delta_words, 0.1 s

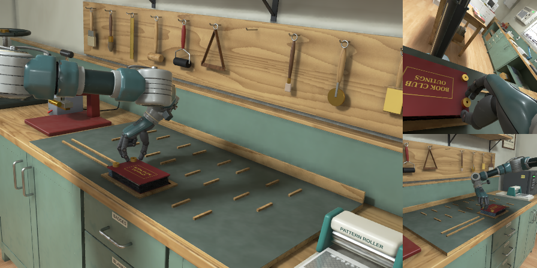R -195 543 1372, -2 100 -1, -95 -2 -33, 31, tips 15 24 124, 24 70 125, 6 70 125, -10 40 66, -21 39 60. Base. Camera 612, 2 31 95, 100 -6 0

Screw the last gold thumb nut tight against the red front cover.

R right 1 up 1 away 1 ccw 25 open 1t500500500i500500500m500500500r500500500l500500500 B500500500
